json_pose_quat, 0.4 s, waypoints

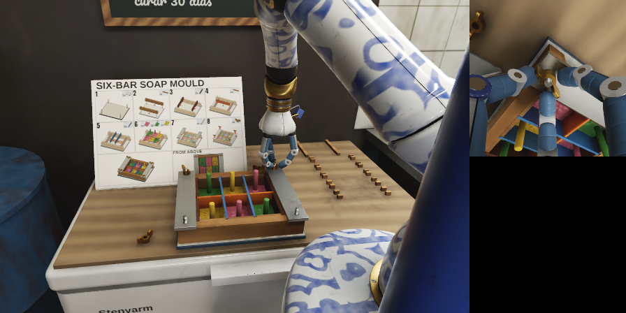R 523 104 942, 0 0 -100, -99 -12 0, 22, tips 0 -21 146, 16 10 146, -15 8 145. Base. Camera -184 301 1336, 88 -11 -46, -12 -99 1
{"arm": {"position": [0.523, 0.104, 0.942], "rotation": [0.000, -0.748, 0.663, 0.001], "gripper": 0.022, "thumb": [0.000, -0.021, 0.146], "index": [0.016, 0.010, 0.146], "middle": [-0.015, 0.008, 0.145]}, "base": [0.000, 0.000, 0.000]}

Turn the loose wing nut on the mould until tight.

{"arm": {"position": [0.523, 0.104, 0.960], "rotation": [0.000, -0.832, 0.555, 0.000], "thumb": [0.000, -0.020, 0.146], "middle": [-0.016, 0.009, 0.146]}}
